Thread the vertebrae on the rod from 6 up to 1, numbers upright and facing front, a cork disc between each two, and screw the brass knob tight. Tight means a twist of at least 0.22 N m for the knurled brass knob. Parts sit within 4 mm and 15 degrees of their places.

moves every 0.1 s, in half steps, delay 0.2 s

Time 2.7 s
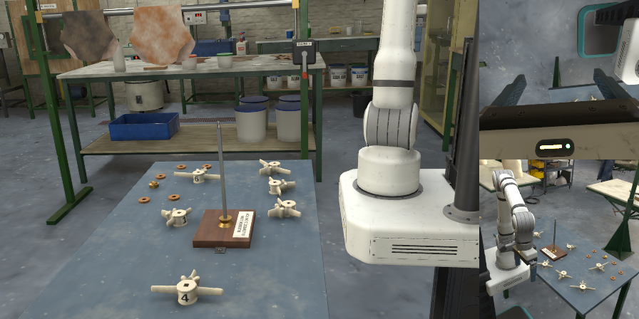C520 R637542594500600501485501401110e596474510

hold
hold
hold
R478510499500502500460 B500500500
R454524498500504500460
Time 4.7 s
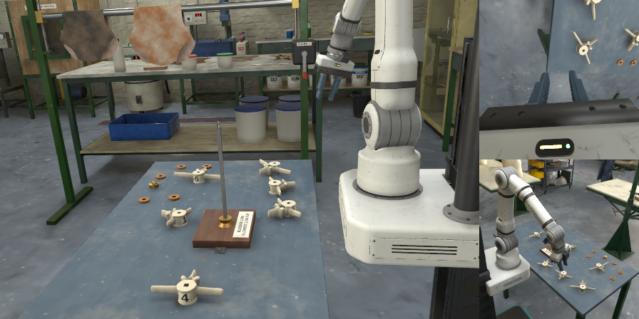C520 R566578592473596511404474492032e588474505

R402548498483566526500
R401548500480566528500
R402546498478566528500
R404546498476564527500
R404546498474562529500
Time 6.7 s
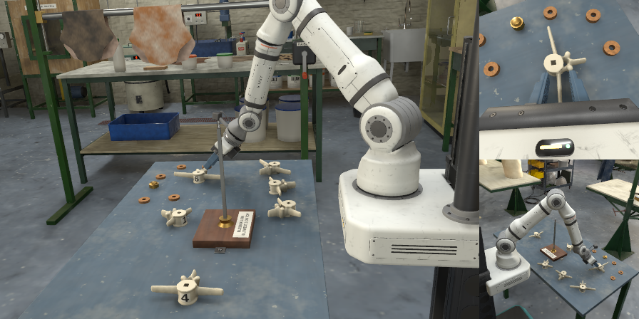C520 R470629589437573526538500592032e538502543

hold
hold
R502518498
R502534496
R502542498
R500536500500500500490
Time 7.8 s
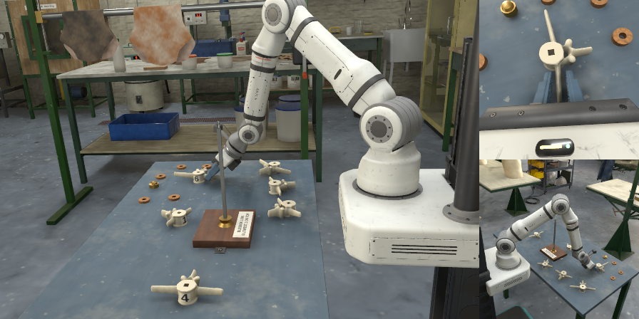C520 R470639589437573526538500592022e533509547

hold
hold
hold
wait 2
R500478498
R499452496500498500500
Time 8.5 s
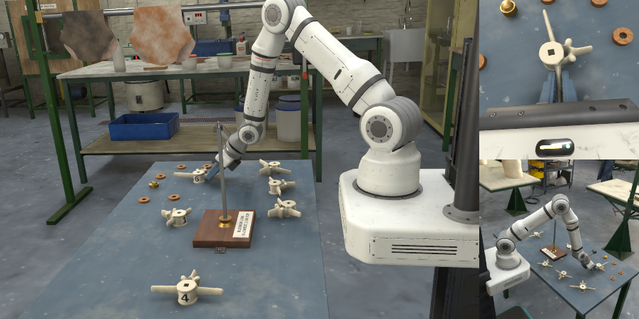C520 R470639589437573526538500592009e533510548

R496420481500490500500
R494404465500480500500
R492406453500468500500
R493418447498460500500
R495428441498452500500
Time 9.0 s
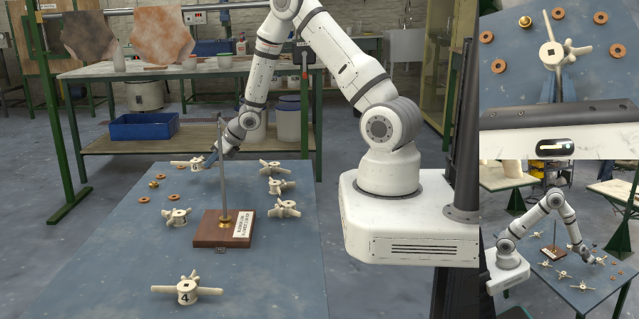C520 R469624585435573522532499595009e540499541

R500430436498448500500
R503428428498444502500
R504426424498440500500
R504426418500436500500
R507426412500434500500
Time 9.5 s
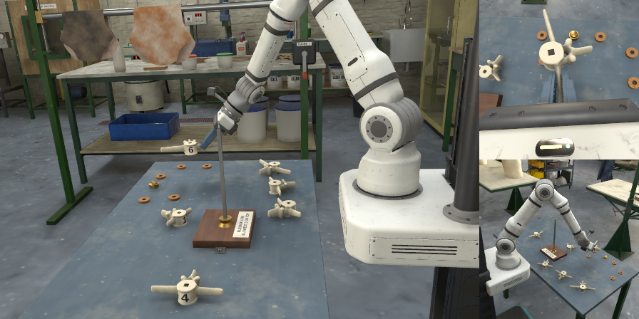C520 R468604569432573493490500599009e550489532

R512424409498434500500
R514424409498434500500
R515426409498434500500
R518428407498434500500
R520428406498434502500
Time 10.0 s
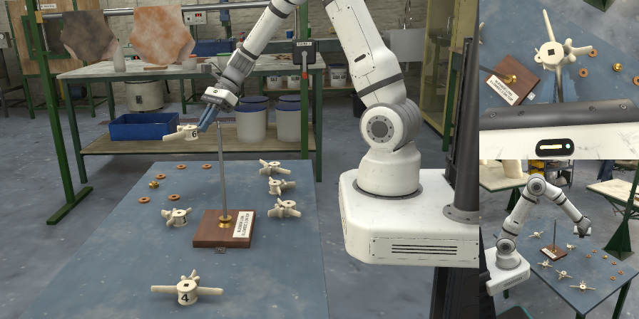C520 R471584547447574458437499578009e556483523

R520430406498436502500
R522430402498444500500
R523434400498458500500
R520454420498476500500
R516476450498490500500
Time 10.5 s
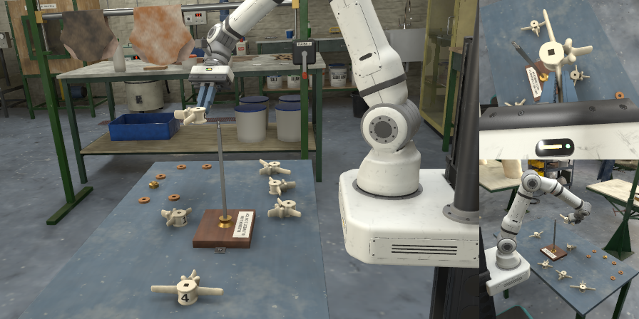C520 R476566523477574437406499533009e558480514

R507492477
hold
hold
hold
R512500502
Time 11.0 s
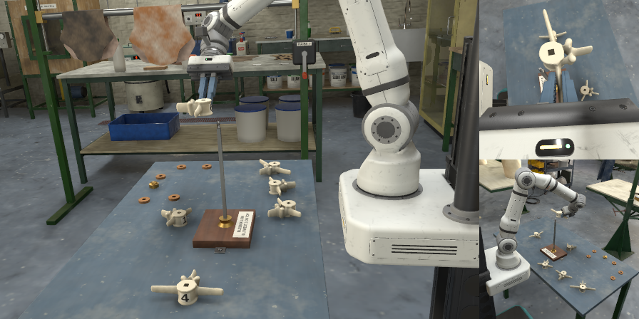C520 R479559510484573434403500523009e562478508

R522502499
R532504498500498500500
R532508498
R524510499
R518512500
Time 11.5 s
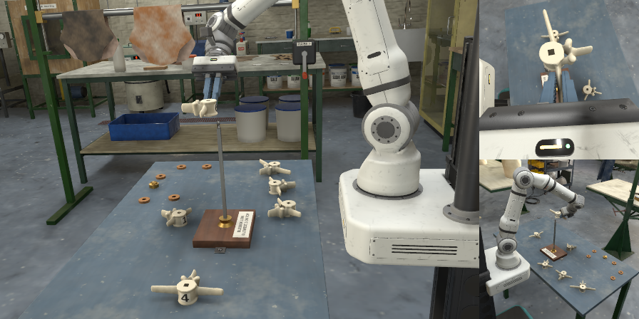C520 R483560510485573434403500522009e565477507

R508514501
R502516500
R500518500
R500520500
R500524500
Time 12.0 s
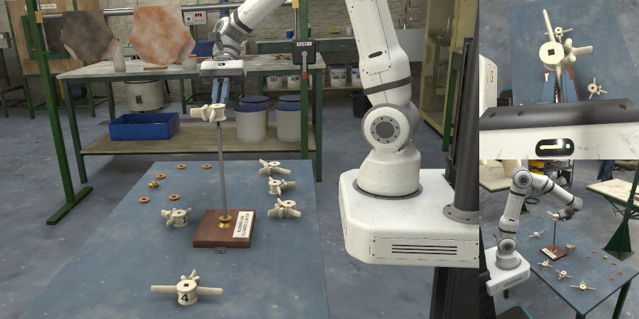C520 R487563510485573434402500522009e566476507

R500530500
R500546500
R500564500
R500588500
R500604500
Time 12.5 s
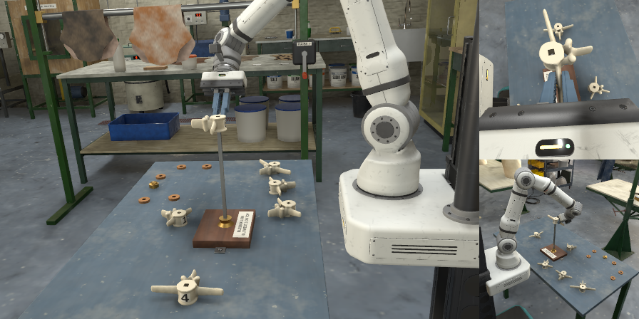C520 R487571510485573434402500522009e563478509

R500612500
R500612502
R502612500
R500610500
R500606500
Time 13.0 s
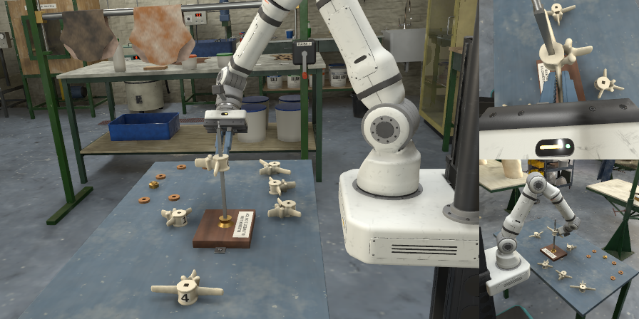C520 R487595510485573433402500522009e548485518

R500596500
R502574500
R502550502
R500532502
R500520500
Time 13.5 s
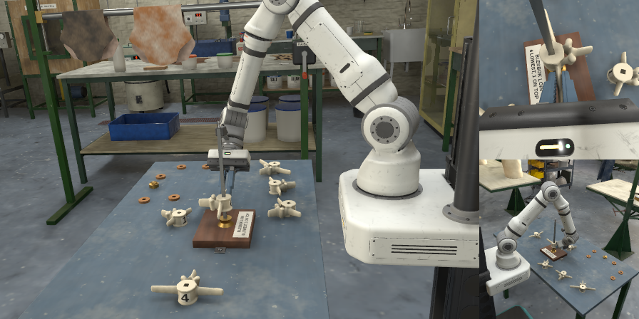C520 R487624510485573433402500522009e532498527

R500510500
hold
hold
R500500500500500500513
hold
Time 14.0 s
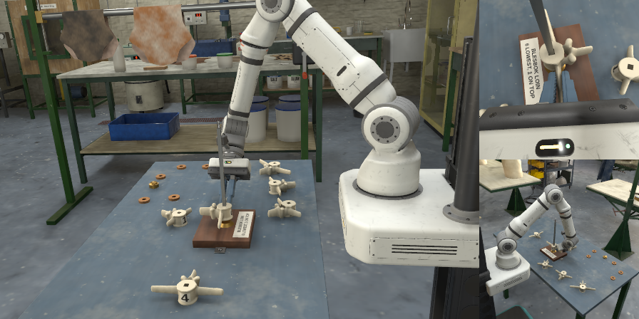C520 R487629510485573433402500522009e529501529

R500498500
hold
hold
hold
hold
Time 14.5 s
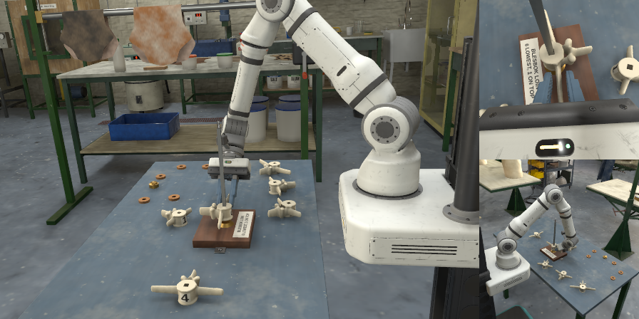C520 R487629510485573433402500522022e529501529

hold
R504480515
R504458531500500500530
R487438559500498500500
R464432580500496500500
R438446591498492500500
R424470589496488499500
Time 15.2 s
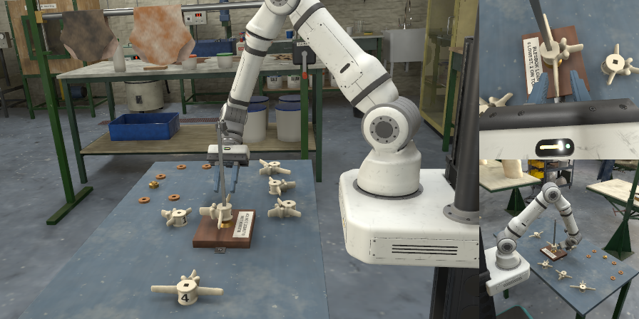C520 R485620519485573433402500521039e534498530

R415496586496484499500
R411514580496484501500
R410528573496490501500
R411540567498494500500
R412552561
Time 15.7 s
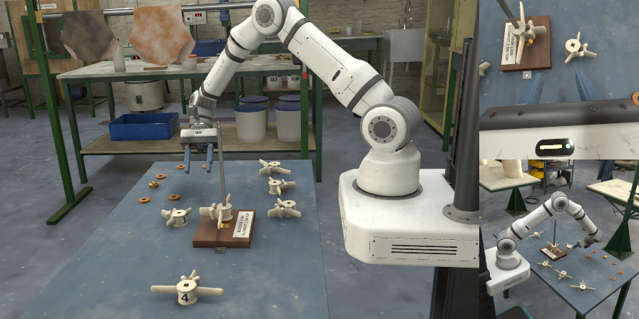C520 R465616541494571430400500509052e526510539

R417560552
R439554533
R466540514
R486520502
hold
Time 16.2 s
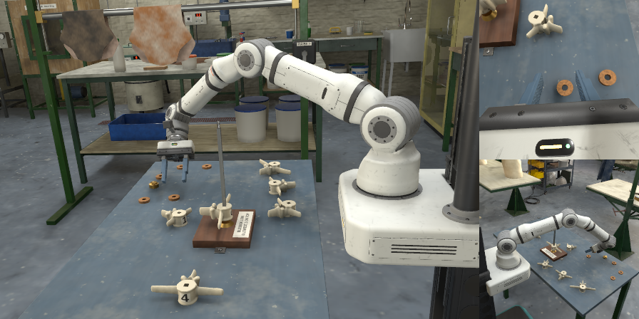C520 R446628555496571429400501507052e513537549

R498502500
hold
R500504500
R502518500
R504534502
R502540502
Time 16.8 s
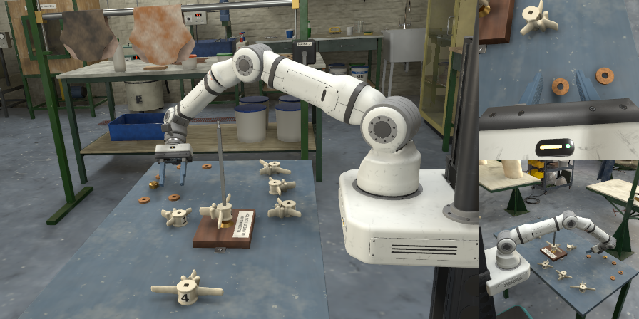C520 R444630555495571430400501508052e512541549

R500536500
R500528498
R500516500
hold
R502502500
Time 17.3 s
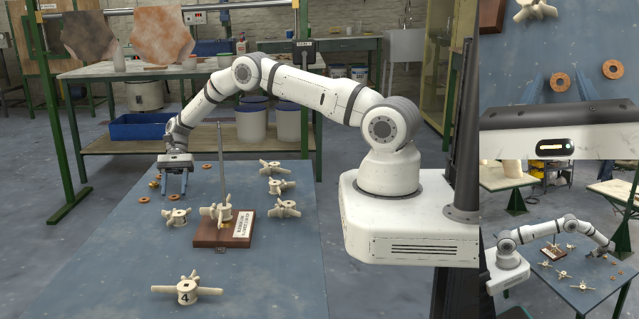C520 R445639555495571429400501507052e510547550

hold
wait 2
R500500500
R500502500
R500504500
R500504500
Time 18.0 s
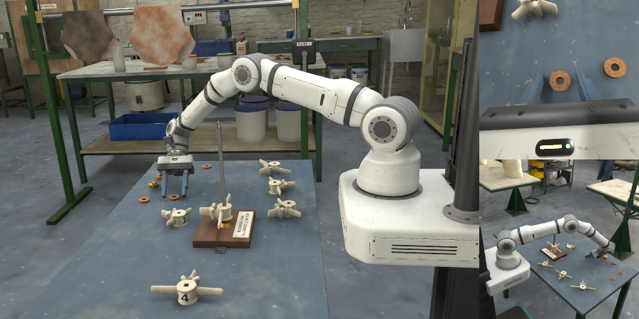C520 R445640555495571430400500508052e510547550

R500504500
R500506500
R500500500
hold
hold
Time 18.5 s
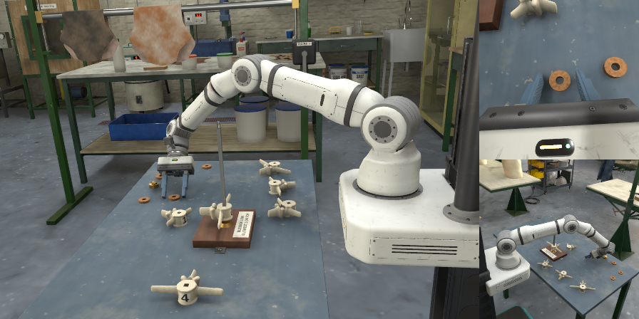C520 R445641555495571429400500507052e510548551

hold
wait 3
R500498498500500500460
R500498498500500500460
R500498500500500500460
R500500500500500500460
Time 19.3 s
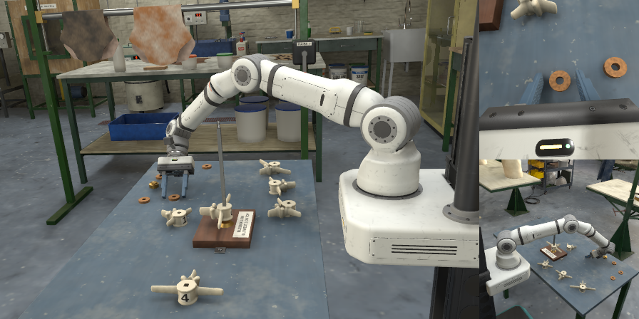C520 R445641555495571429400500508049e510548550

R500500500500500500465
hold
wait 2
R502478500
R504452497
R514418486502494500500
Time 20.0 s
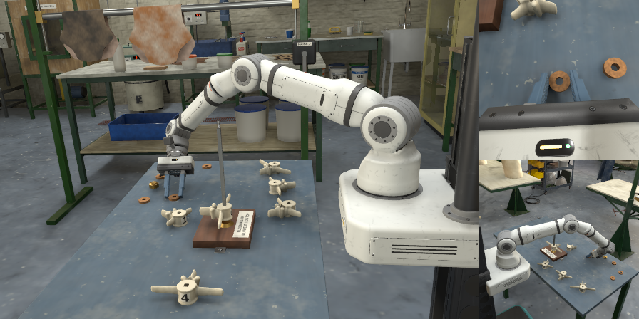C520 R445641555495571429400500507034e510548550

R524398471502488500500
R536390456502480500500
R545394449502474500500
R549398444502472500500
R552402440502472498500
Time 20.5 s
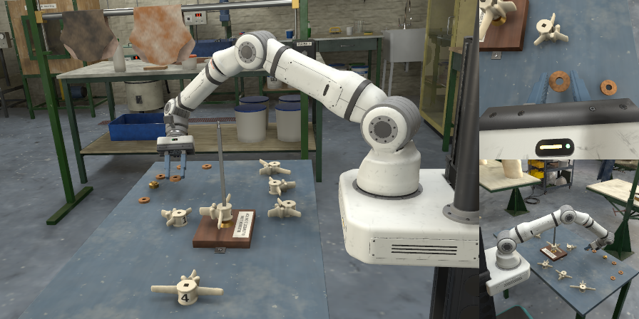C520 R449620550500572430400500500035e514529545

R554404438500472498500
R556404437498470498500
R557406435496470498500
R557406433496472498500
R557408433496476498500
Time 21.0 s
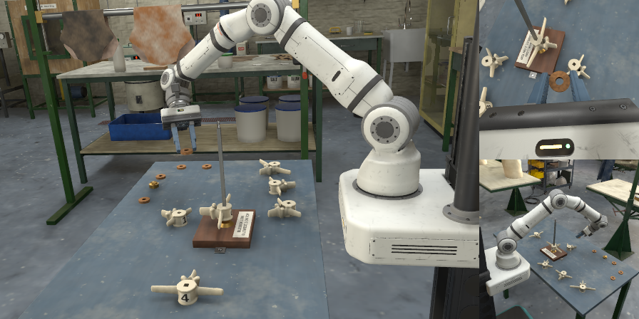C520 R461597536515573433402500478034e523507531

R557410431496480499500
R557414429498486500500
R555422428498492500500
R543444443
R527470463
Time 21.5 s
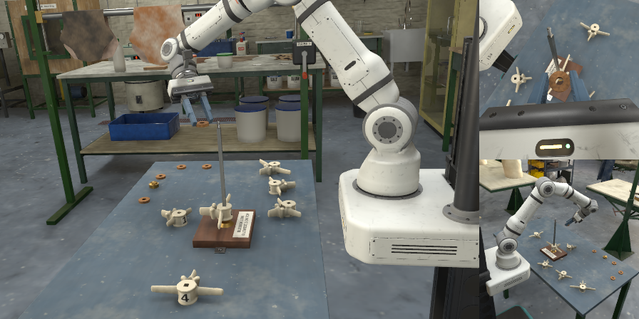C520 R478571516530571437410500457034e537491517

R510488483
R503496494
hold
hold
R505502491
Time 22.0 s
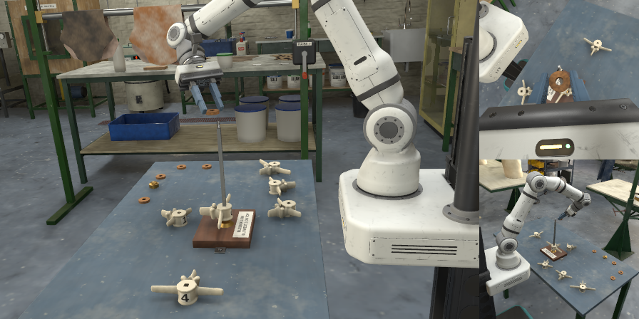C520 R484563507531571437410500456034e545485511

R511502479
R516504470
R516506470
R511506477
R508508485
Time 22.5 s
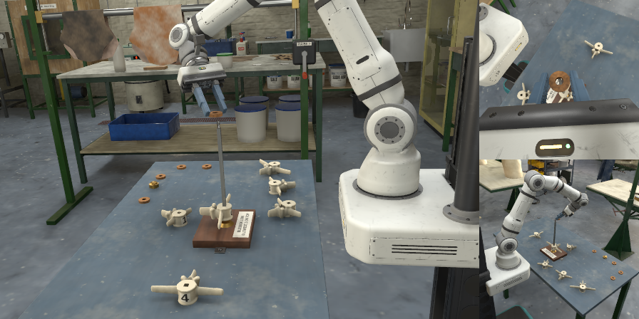C520 R486564502531571437410500455034e547484510

R503512492
R501516496
R500518500
R500522500
R500526500
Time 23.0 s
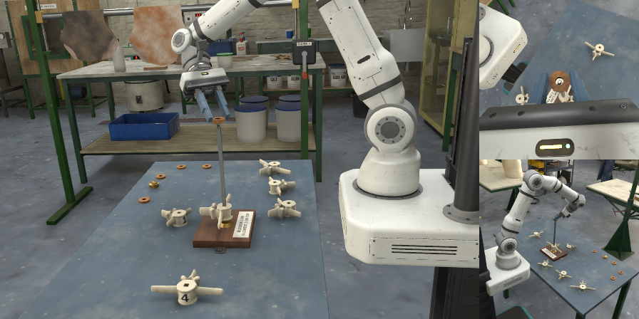C520 R488566499531571437410500456034e548483508

R500534500
R502554500
R502578500
R500598500
R500608500
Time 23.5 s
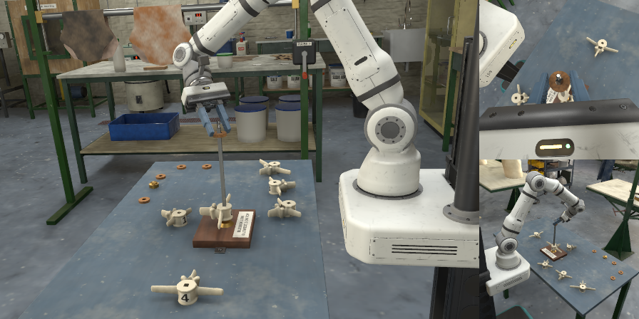C520 R488577499532571437410500455034e544485510

R500612500
R500612502
R500606500
R500596500
R500574500
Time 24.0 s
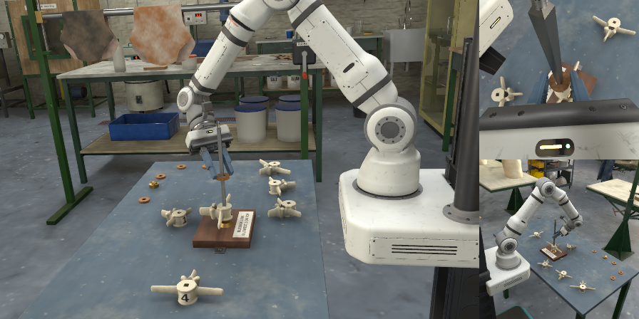C520 R488603499532570436411500455034e530495514

R500552500
R500534500
R500522500
hold
hold
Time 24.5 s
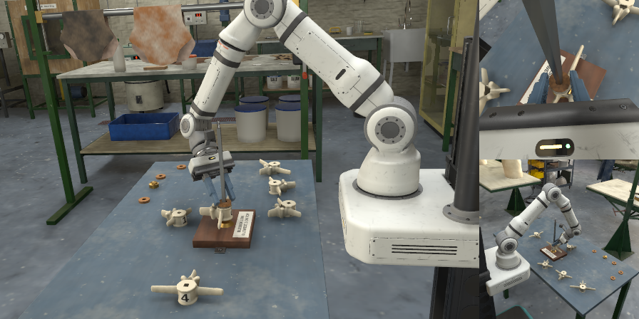C520 R488622499532571437410500455034e520504518

R500502500
hold
R500502500500500500513
R500500500
hold
R500498500
hold
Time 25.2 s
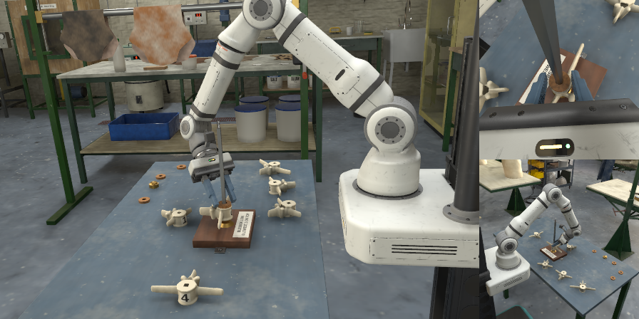C520 R488622499532570436410500455039e520505518

hold
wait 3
R492486517
R483474540500500500485
R483464574
R489462603
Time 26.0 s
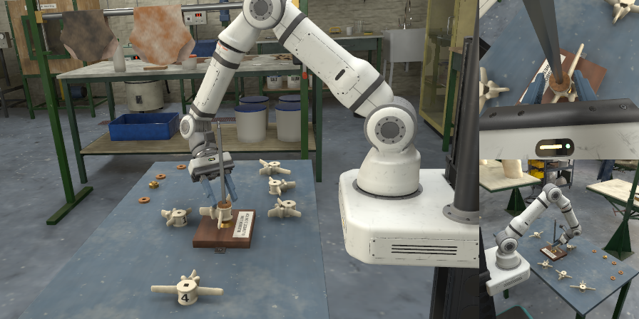C520 R487621500532571437410500455047e520505518

R505472622504500501500
R522488626508498503500
R535500625509494505500
R541506626511492507500
R544512627513492508500
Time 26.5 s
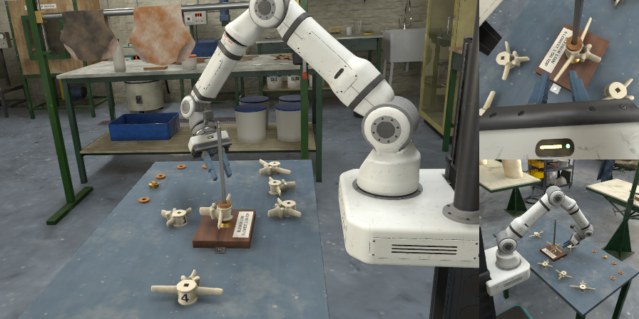C520 R487614527531572438411500455032e525505530

R547516625515492508500
R547518623513494506500
R547518623509496505500
R549520623
R551522619502498500500
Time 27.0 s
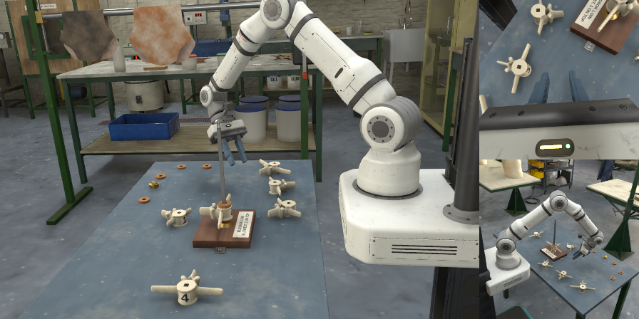C520 R498617560529580448413500450032e532507544

R552524617
R552526617
R554528616
R553532607
R539530577
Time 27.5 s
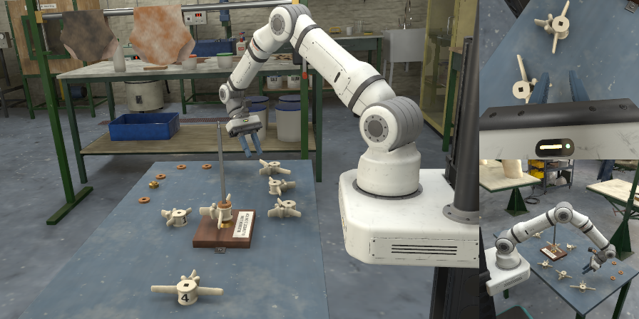C520 R512622591529582450414500449032e539518561

R523526545
R510514519
hold
hold
hold
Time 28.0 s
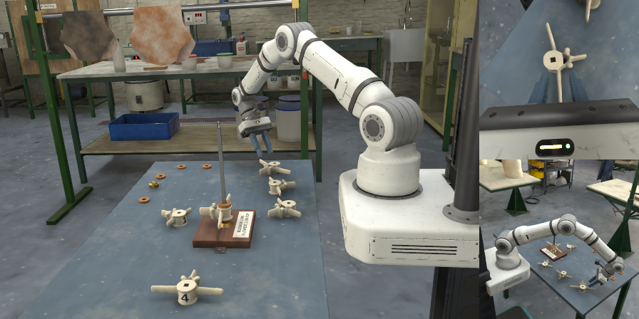C520 R521628609529582450414500449032e543529571

hold
hold
R502520500
R504540501
R504548501
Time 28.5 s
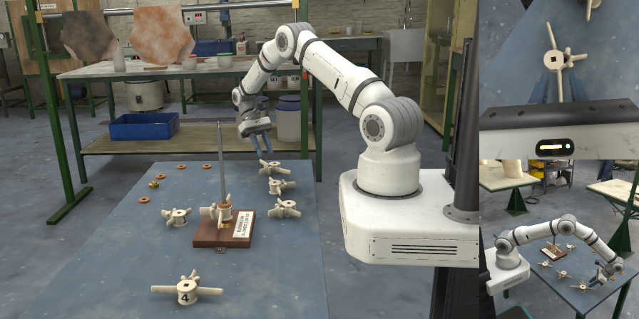C520 R521629609529582451414500449032e543529571

R500540500500500500490
R500528498
R500518500
hold
hold
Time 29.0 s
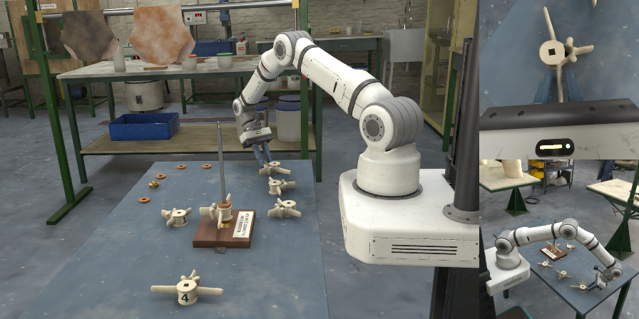C520 R521638609530582450414500449022e541535573

R500500500500500500478
hold
hold
hold
hold
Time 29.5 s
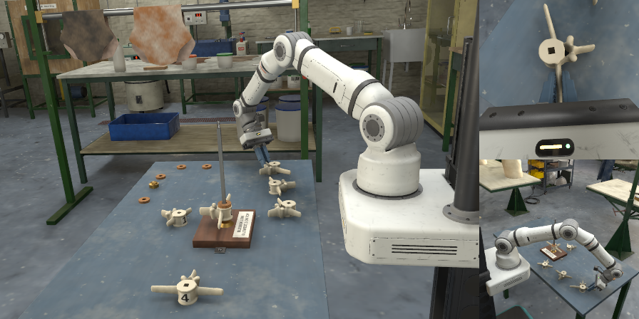C520 R521639609530582450414500449009e541536574

hold
R498476498
R497448494
R485416472
R472396448
R458390430500508500500
R453398422500516500500
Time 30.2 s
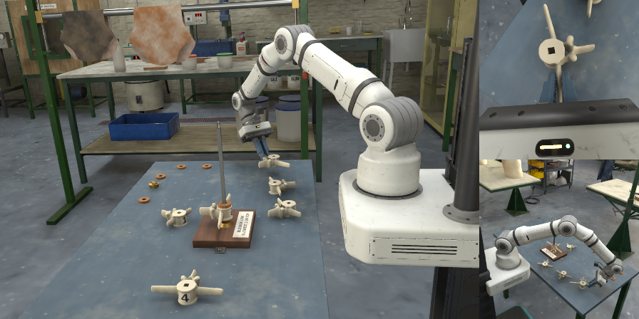C520 R520630607529582450414500449009e542528570

R450404415500526500500
R447408411500532500500
R445410408500536500500
R445412408498536500500
R445414406498536500500
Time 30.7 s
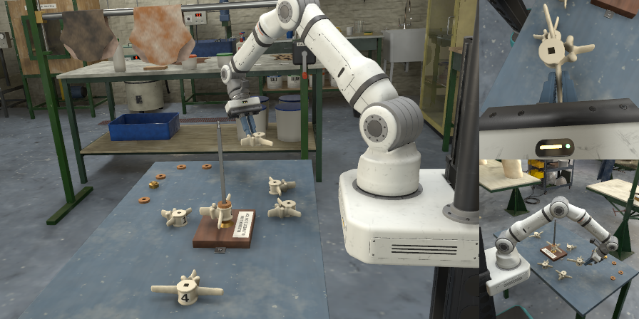C520 R507603586521583448407501464009e543507553

R446418402498536500500
R446420400498538502500
R446422398498538502500
R449426397498536500500
R451432391498530500500
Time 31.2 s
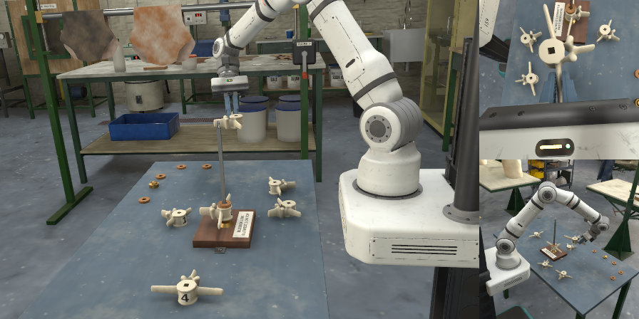C520 R494583564505582444400501492009e549491535

R456438388498522500500
R460444382498512500500
R471458375
R481474377
R494490404
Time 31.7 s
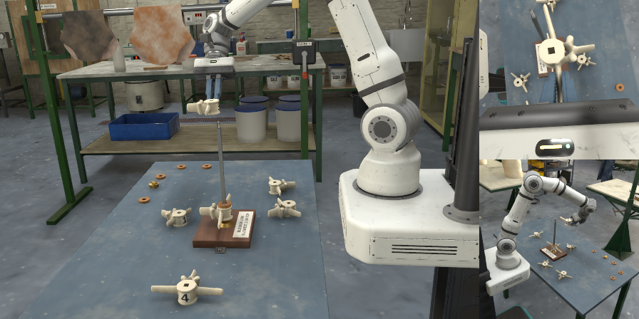C520 R482565536490582444402500518009e557481516

R501502442
R501506474
hold
R500500500500502500500
hold
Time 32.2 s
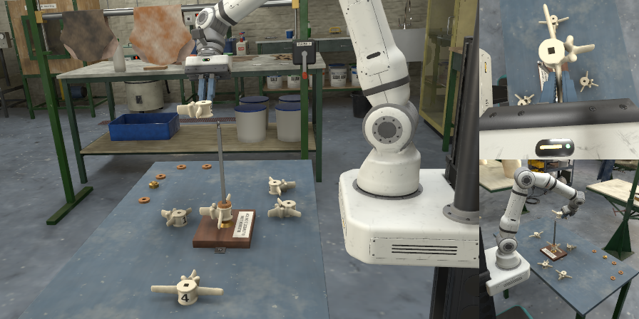C520 R479561511489582443402500519009e562477507

hold
R510500499
R523502497
R533504496
R535504496
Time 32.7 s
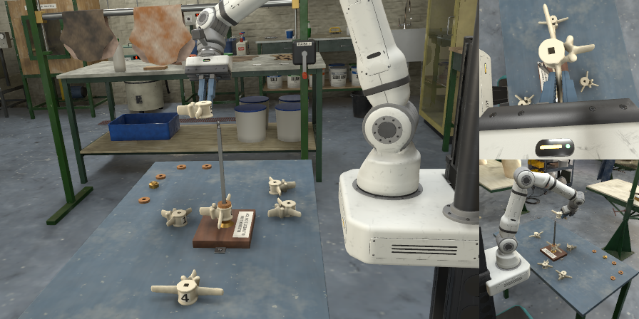C520 R479562511489582443402500520009e563477506

R526506499
R516508500500498500500
R508512499
R502518498
R500522500
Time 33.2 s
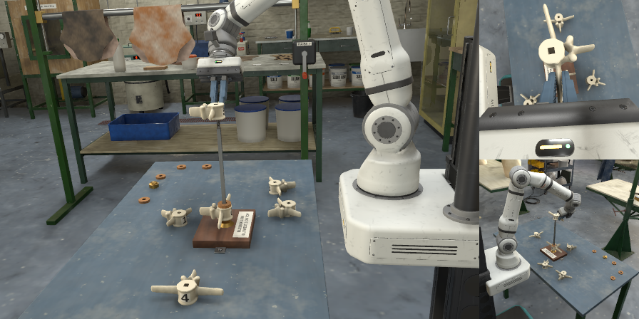C520 R487563510489582443402500519009e568476505

R500526500
R500534500
R500546500
R500576500
R500604500
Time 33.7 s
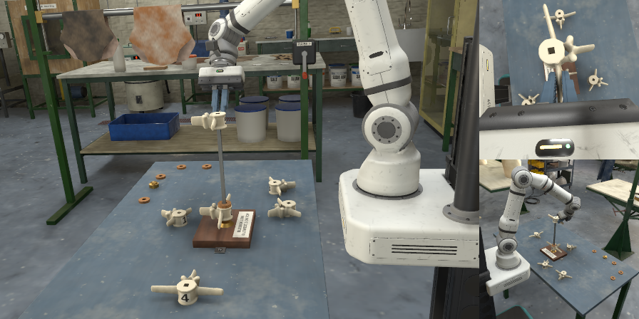C520 R487570510489582443402500519009e566476506

R500620500
R500622500
R502620500502502502500
R502614500
R502590502
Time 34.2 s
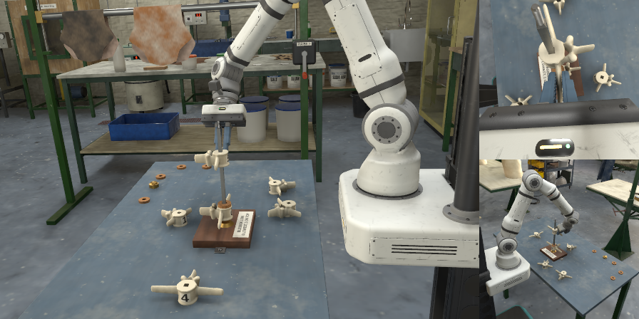C520 R487596510490581443402500519009e551482513

R500564502
R500540500
R500526500
R500512500
hold
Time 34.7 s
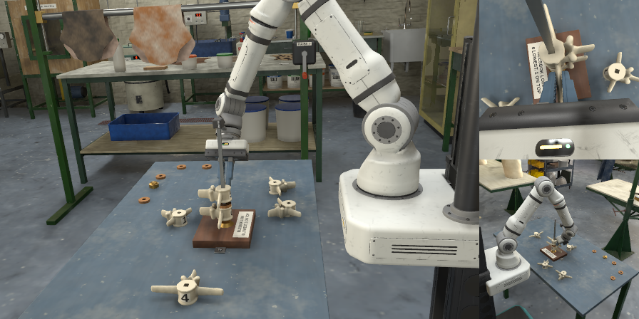C520 R487618510488582443402500519009e538491520

hold
hold
R500500500500500498513
R500498500
hold
hold
